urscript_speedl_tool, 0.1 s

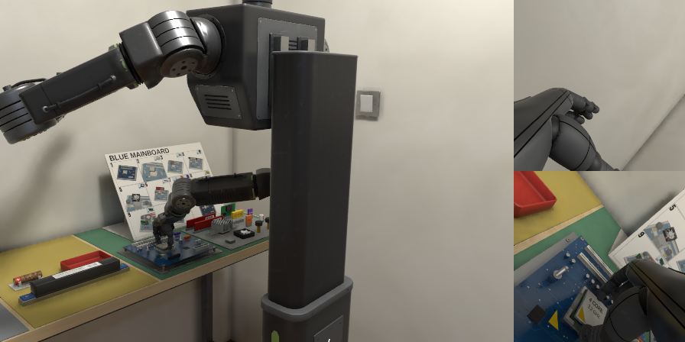R -264 496 1283, 6 99 10, -75 -2 66, 20, tips 12 17 104, 13 62 105, 5 38 53, -8 36 47, -18 35 43. L -447 24 1314, 74 -17 65, 67 27 -69, 81, tips 13 10 103, 18 -89 104, 3 -89 105, -11 -90 102, -24 -88 86. Base. Camera 1330, 0 21 98, 100 -2 0

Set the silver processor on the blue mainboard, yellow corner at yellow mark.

speedl(in_tool([0.002, 0.001, 0.020, 0.00, 0.00, 0.00]), a=5) # right
rq_move(239) # right
set_thumb([0.000, 0.000, 0.000]) # right
set_index([0.000, 0.000, 0.000]) # right
set_middle([0.000, 0.000, 0.000]) # right
set_ring([0.000, 0.000, 0.000]) # right
set_little([0.000, 0.000, 0.000]) # right
speedl(in_tool([0.000, 0.000, 0.000, 0.00, 0.00, 0.00]), a=5) # left
rq_move(0) # left
set_thumb([0.000, 0.000, 0.000]) # left
set_index([0.000, 0.000, 0.000]) # left
set_middle([0.000, 0.000, 0.000]) # left
set_ring([0.000, 0.000, 0.000]) # left
set_little([0.000, 0.000, 0.000]) # left
set_base([0.000, 0.000, 0.00])
